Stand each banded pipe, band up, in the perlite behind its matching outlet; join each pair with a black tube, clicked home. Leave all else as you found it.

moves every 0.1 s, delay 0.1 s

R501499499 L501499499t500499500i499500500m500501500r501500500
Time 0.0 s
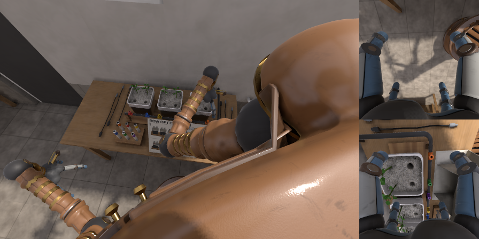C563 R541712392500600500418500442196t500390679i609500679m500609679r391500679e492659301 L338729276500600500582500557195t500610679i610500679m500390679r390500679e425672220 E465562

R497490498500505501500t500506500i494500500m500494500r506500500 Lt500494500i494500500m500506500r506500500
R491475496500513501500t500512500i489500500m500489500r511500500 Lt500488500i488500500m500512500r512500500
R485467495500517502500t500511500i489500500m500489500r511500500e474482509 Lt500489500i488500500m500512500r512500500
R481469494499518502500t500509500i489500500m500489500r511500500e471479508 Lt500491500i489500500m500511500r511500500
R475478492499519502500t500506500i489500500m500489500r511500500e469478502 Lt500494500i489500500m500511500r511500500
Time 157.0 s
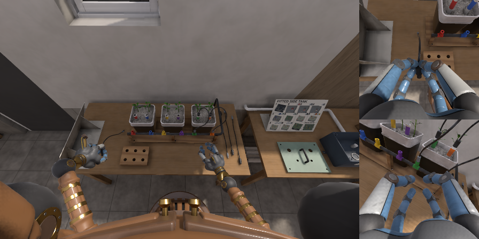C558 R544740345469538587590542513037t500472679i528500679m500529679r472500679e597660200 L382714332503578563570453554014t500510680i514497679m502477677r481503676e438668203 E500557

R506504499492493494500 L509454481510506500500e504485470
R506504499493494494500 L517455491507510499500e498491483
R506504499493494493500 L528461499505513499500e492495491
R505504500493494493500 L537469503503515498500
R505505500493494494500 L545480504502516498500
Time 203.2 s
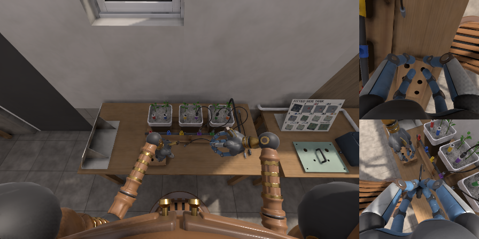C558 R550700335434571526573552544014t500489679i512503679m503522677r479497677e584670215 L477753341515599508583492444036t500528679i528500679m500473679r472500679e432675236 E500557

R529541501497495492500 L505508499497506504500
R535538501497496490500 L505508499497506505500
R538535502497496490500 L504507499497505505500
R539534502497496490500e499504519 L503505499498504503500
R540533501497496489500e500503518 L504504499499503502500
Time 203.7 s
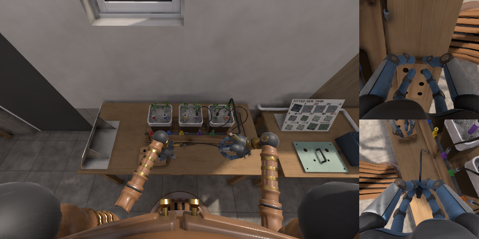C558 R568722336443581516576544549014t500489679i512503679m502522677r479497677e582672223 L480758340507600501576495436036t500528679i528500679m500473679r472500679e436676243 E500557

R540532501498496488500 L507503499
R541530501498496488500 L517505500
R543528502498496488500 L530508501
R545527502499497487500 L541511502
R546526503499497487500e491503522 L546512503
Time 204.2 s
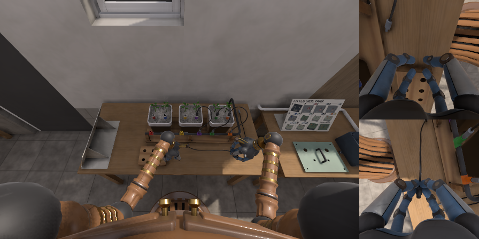C558 R592740337459591508579531554014t500489679i512503679m502522677r479497677e580674235 L490762341506600501575496434036t500528679i528500679m500473679r472500679e440676247 E500557

R542523502499497488500e484503526 L539510501
R533519502499498489500 L524506500
R528517501499499490500 L514503500
R521520501499498490500 L507501500
R514527501498498490500e481500521 L502500499
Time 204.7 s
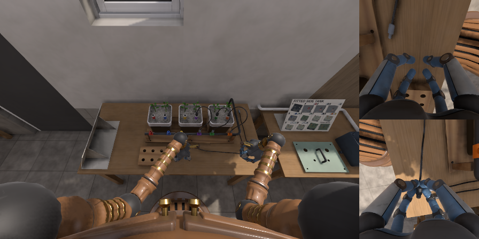C558 R611753338474596505580518557014t500489679i512504679m502522677r479497677e569675249 L506766342505600501575496434036t500528679i528500679m500473679r472500679e447675254 E500557

R507525501498498491500e492500509
R503518500499499493500e499500500
R499508500e502500496 L500499499
hold
R500499499
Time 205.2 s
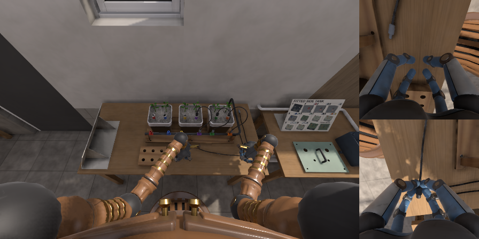C558 R614763338484599502580512559014t500489679i512504679m502522677r479497677e565675253 L506766342506600501575496434036t500528679i528500679m500473679r472500679e448675254 E500557

hold
hold
hold
hold
R498498499
hold
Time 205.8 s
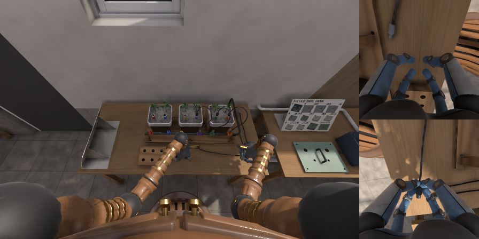C558 R614763339484599503580511559014t500489679i512504679m502522677r479497677e566675253 L506766342506600501575496434036t500528679i528500679m500473679r472500679e448675254 E500557

hold
L501500501500501500500
L512501510503505499500
L524503520506510499500
Rt500509495i487496493m498493497r506503497 L530503525508513499500
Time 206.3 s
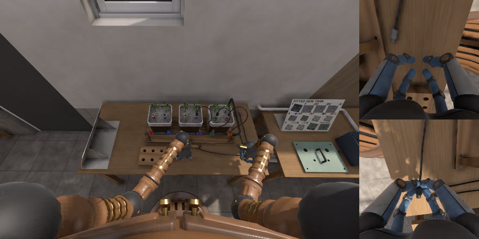C558 R614762339484599503580511559014t500489679i512504679m502522677r479497677e566675253 L510767345507600503572497430036t500528679i528500679m500473679r472500679e449675256 E500557

Rt500507496i489496494m498495498r504503498 L530503525508513499500
L529503525508513499500
L528503524508512499500
L524504520507510499500
L518506514506508499500
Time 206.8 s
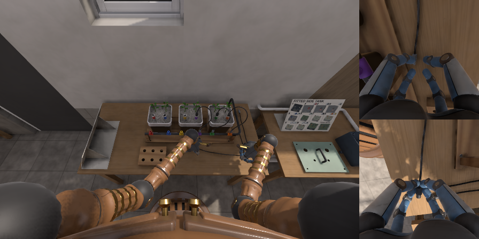C558 R614763339484599503580511559014t500489679i512504679m502523677r478497677e566675252 L526769359509599514553507416036t500528679i528500679m500473679r472500679e459672267 E500557

L509510507504505499500
L503512504m503498501
L500514503m505496501
L499514502499501499500m505495501
L499510502m505494501
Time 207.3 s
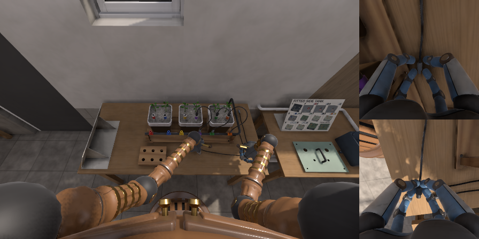C558 R614763339484599503580511559014t500489679i512504679m502523677r478497677e566675253 L530776362511598519549512413032t500528679i528500679m498476678r472500679e463670271 E500557

L499506502m505493502
Lm505492502
L499505503m505492502r498501501
Lm505492502
Lm505491502r497502502
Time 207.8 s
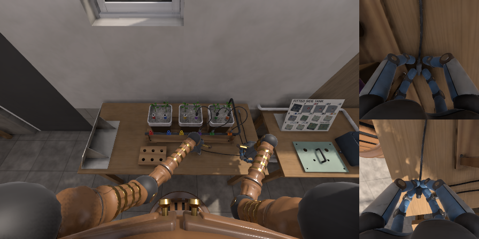C558 R614763339484599503580511559014t500489679i512504679m502523677r478497677e566675254 L530777363511597520549512414032t500527678i528500679m499475678r474499678e464670272 E500557

L499505502497502500500t500499501i497500500m503498502r500501502
L499504498494502501500t500496501i495500500m502502501r502501501
L499504493490502502500m501503501r503501501
R499499499 L499503488488501502500t500491495i485500492m500516492r513502493
L498501485488501503500t500483490i472500483m499530482r526502485
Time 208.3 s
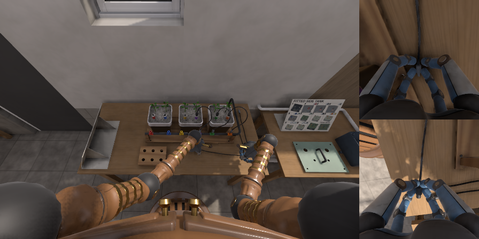C558 R614763339484599503580511559014t500489679i512504679m502523677r478497677e566675253 L530777360509599511548506412025t500521678i523500679m501476679r479498677e466669274 E500557

L498500486490501503500t500484490
L499498491493500502500t500507504i508500505m497495503r494497503
L499501494t500504503i503500503m497500501r499496501
L499501497498500500500
L498502498t500504502i507500503m497493503r494498504
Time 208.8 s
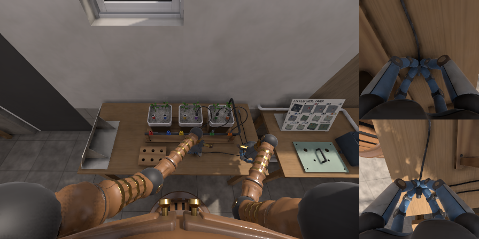C558 R614763338484599503580511559014t500489679i512504679m502523677r478497677e566675252 L530778355506600499547496412015t500518677i516500676m503484676r483502675e469666278 E500557

Lm496492504r493498505
Lt500504502i506500503m496491505r492497505
Lm496493503r493497503
Lm496494503r493497503
Lt500495500i495500500m498497501r497499501
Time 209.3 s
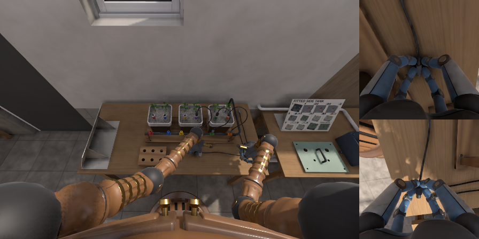C558 R614763339484599503580511559014t500489679i512504679m502523677r478497677e566675252 L530778355506600498547496412024t500522679i523500679m501478678r479501678e470666279 E500557

Lm499499501r499499501
Lt500495500i494500500
Lt500495500i494500500m499499501r499499501
Lt500495500i494500500
Lt500495500i494500500
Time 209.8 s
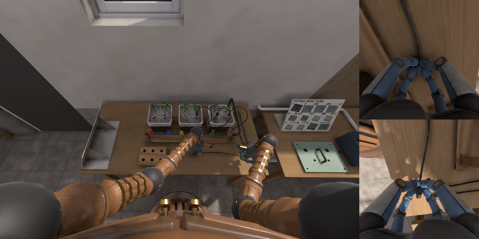C558 R614763339484599503580511559014t500489679i512504679m502523677r478497677e566675252 L530778355506600498547496412017t500516679i517500680m501479678r479501678e470666279 E500557

Lt500494500i493500499
Lt500493499i492500498
Lt500492499i497500498
Lt500492496i489500495m499507497r507500497
Lt500481488i473501483m500523487r523500487
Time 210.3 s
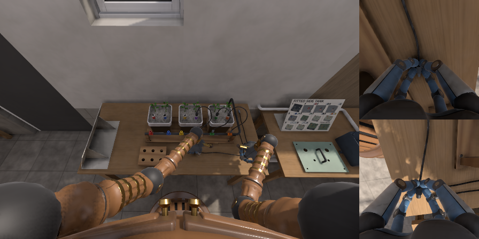C558 R614763339484599503580511559014t500489679i512503679m502523677r478497677e566675252 L531777355506600498547495412014t500511681i515498681m500477679r478500679e469666279 E500557

Lt500473480i459502470m500537476r536500476
R496494499 L497497498t500470478i456502466m499538473r536499474
R491482500501500501500 L499486497500499500500t500472480i458502468m497532477r530498478
R483474502503501502500 L497476498502497497500t500473481i460502470m496530479r528497480
R471475503504504505500t500508496i488497494m498493497r506503497 L486474497503495494500t500477485i465502476m496525484r523497485
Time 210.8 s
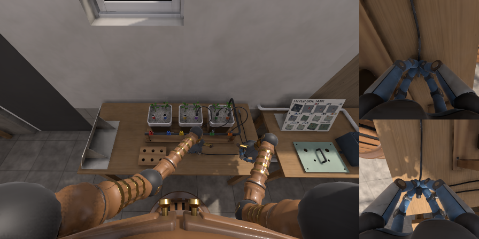C558 R611758339483599504580511558014t500489679i512503679m502523677r478497677e569675248 L530774354507600498548495412005t500509679i512498680m504485676r487503675e468667277 E500557

R460478504506505509500t500509495i486497493m498492496r507503496 L475477496504493492500t500474482i462502472m496528481r526497481
R453480506507506511500t500510494i485497491m498491495r509503495 L468480497505492490500t500472479i458502467m496532477r530497477
R450481507507506513500e512496477 L465482497505491489500t500470478i456502465m496533475r531497476
R449481508508506514500r508503496 L464482497506491489500
R450481508509506515500i485496492m498491496 L464481497506491488500
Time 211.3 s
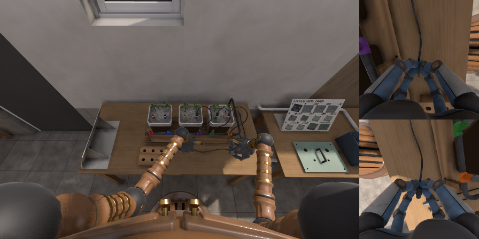C558 R588747343469594516584519552013t500489679i511504679m502522677r479497676e580674233 L517762354523597509559493420005t500509679i513498680m504485676r487503675e452674260 E500557

R450481508509506515500 L464481497505491488500
R449481508509506515500 L464482497504491489500
R449481508511506515500 L464482497504491489500
R450481508512506515500e504495478 L464482497503492488500e475499473
R450481508512507515500e504495479 L464481497502492489500
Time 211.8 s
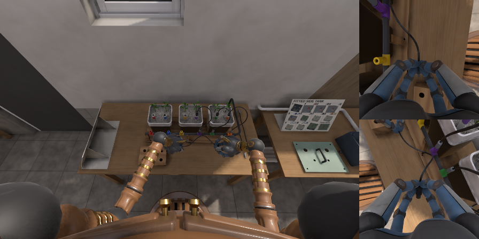C558 R561736349449578536583532546014t500489679i512503679m502522677r479497676e582672222 L499752353540589522570486430005t500509679i513498680m504485676r487503675e436676242 E500557

R449481508512507514500e501495481 L464481497501492489500
R449482508513507514500 L464482498500491489500
R449483508514507514500 L465482498500491490500
R449484507513507513500 L465482498499491490500
R449484507513507512500 L465483498499490490500
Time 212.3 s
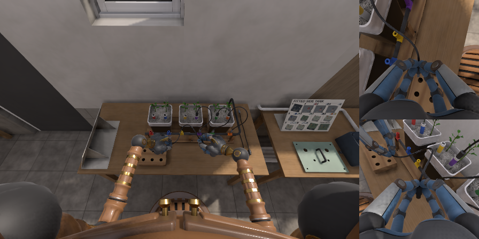C558 R533726354439554558579542544014t500489679i512503679m502522677r479497676e582669212 L480741352552580530576473441004t500509679i513498680m505485676r487502675e427674230 E500557

R449485508512507512500 L464485500499490491500
R449485510511508511500e494502503 L464487500500490491500
R450485513510508510500e493504509 L463489501501489491500
R451484516508508509500e490506515 L463490501501488491500
R452484520507509509500 L464490501502488491500
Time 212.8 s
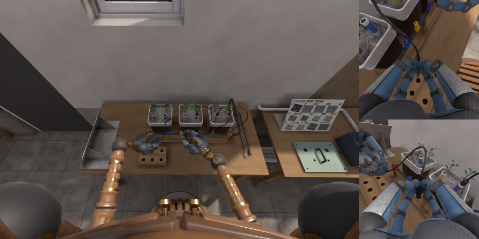C558 R506718361440529574576550542013t500489679i512503679m502522677r479497676e579670212 L461734353558571541580459457004t500509679i513498680m505485676r488502675e425673222 E500557

R452484522506509509500 L464489501503488492500
R453484522504508508500 L464490500504488492500e497496486
R453483522503508508500 L464490501505488492500t500473480i458502467m495531477r529498478
R453482523503509508500 L465490501506487491500m495532477
R453484522502509508500 L464490500507487491500m495531477
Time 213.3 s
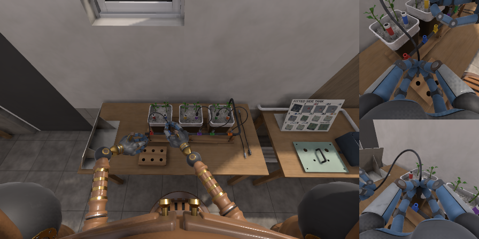C558 R480708373449514585573559535013t500489679i512503679m502522677r479497676e570674225 L441728355557558558581448473004t500509679i513498680m505485676r488502675e425671214 E500557

R455485523502509508500 L465490501507487491500
R460489527503509508500 L465489501507488491500t500471479i456502465m494533475r531498476
R466496533503508508500 L466490500507488491500
R474503536504507508500 L470491500506489492500
R482509534504505506500 L478493500505492494500
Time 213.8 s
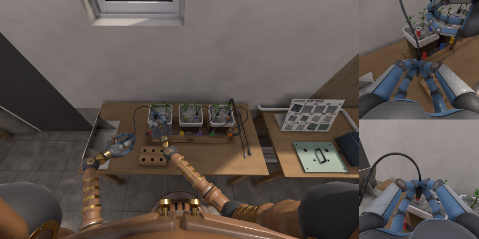C558 R458703389462502592568568527013t500489679i512503679m502522677r479497676e557676248 L422722356550541577576437484004t500508679i513498680m506485676r488502675e428670210 E500557

R490511527502503504500 L486495500503495496500t500473480i458502467m494531477r529498478
R495509517 L494497499t500476483i461502472m494528481r526498482
R499506508500501500500 Lt500479486i466502477m494523485r521498486
hold
L501499499501500500500
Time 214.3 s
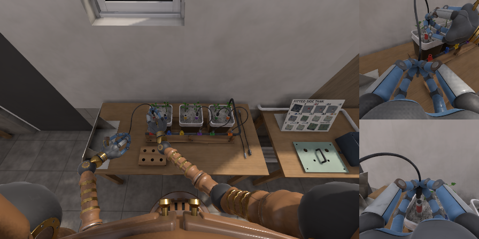C558 R454708399466497594566571527013t500489679i512503679m502522677r479497676e547673264 L416720356547536581573433487004t500509679i513499681m506485676r487502675e430670209 E500557

hold
hold
hold
hold
R502499499 L503499499
R503500499
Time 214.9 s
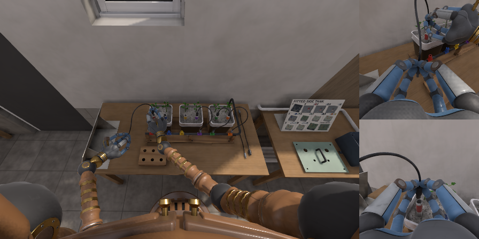C558 R454708400466497594566571526013t500489679i512503679m502522677r479497676e547673264 L416720356547535581573433486004t500509679i513499681m506485676r487502675e430670209 E500557

L502499499
hold
hold
R500502499501500499500
R500505499502500498500t500514491i478497486m498484491r515503492
R500508499502500497500t500518489i473497482m498479488r520503489
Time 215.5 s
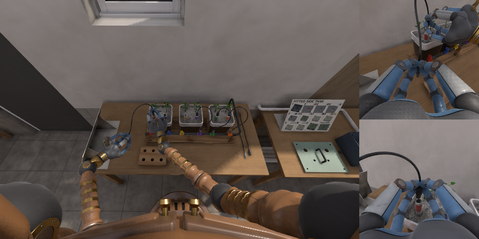C558 R454709400466497594566570527013t500489679i512503679m502522677r479497676e547673264 L416720356547535581573433486004t500509679i513499681m506485676r487502675e430670209 E500557

R500510498502500497500i472497482m498479488
R501511498t500516490i476496484m498483490r516504491
R501512499t500513492i480496488m498487493r508505495
R501512499
R501513499t500514491i477496486m497484491r511505494
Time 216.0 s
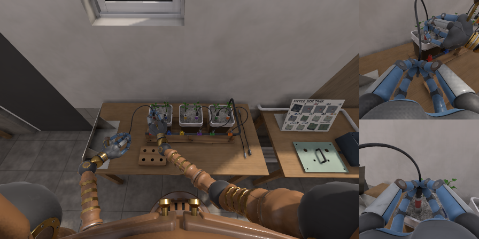C558 R454714400466495594569567529012t500490678i512504679m503522676r483495674e545672268 L416720356547535581573433486004t500509679i513499681m506485676r487502675e430670209 E500557

R501513498t500517490i474496484m497482490r513506493
R502514496t500519488i472497481m497480488r515506491 L501499500
R502513495m497481489
R503513494
R503513494
